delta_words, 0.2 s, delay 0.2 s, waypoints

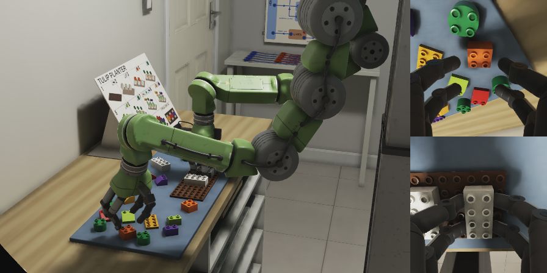R 1 688 1601, -1 100 0, 27 0 96, 25, tips 18 -20 145, 18 21 145, -18 21 145, -18 -20 145. L -180 662 1248, -18 95 26, -82 0 -57, 42, tips 19 29 146, 18 -29 147, -18 -29 147, -18 29 147. Base. Camera 724, 0 34 94, 100 -1 0

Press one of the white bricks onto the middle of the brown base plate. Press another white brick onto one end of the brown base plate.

R down 4 tipright 1 close 14t500505498i500493498m500493498r500507498 L left 5 down 15 away 5 tipaway 0 open 1t500499500i500500500m500500500r500500500 B500499500
